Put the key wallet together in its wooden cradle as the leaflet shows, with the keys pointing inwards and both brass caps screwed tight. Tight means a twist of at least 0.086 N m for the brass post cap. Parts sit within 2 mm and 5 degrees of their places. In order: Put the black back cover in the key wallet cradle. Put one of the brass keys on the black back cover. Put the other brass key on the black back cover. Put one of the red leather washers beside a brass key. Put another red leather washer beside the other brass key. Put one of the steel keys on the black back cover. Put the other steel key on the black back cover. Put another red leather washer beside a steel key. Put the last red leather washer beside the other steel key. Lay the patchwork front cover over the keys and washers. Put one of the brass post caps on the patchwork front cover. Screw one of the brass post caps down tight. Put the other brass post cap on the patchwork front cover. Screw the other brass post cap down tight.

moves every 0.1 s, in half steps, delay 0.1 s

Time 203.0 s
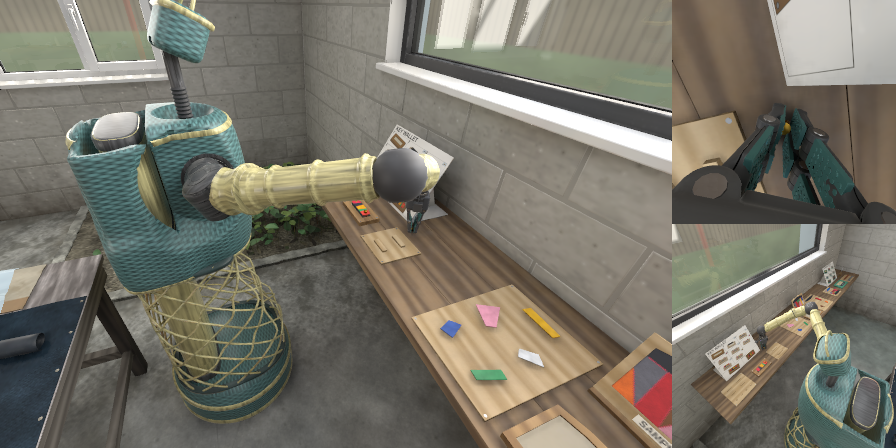C535 R576673501500600501599501484010e534569398

R497458502500498500500
R490454508500490500500
R484454513500478500500
R472462520500460500500
R461476529500446500500
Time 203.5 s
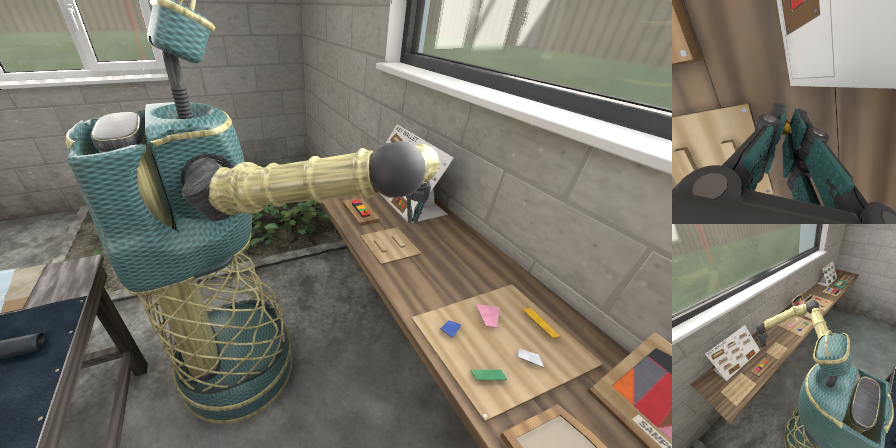C535 R574662503500600501600500497010e532565397

R454488537498434501500e507502517
R449496540498426501500e510506522
R446500544500424500500e510506522
R445500542500422500500
R447500541500422500500
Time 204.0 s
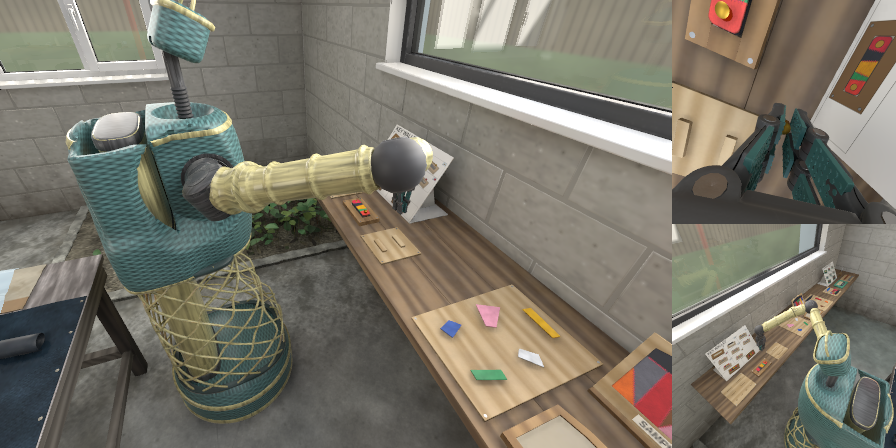C535 R561660513500600500580500559010e534565403

R445500542500422500500
R446500544500422500500
R447500541500422500500
R447498541500422500500
R445500542500422500500
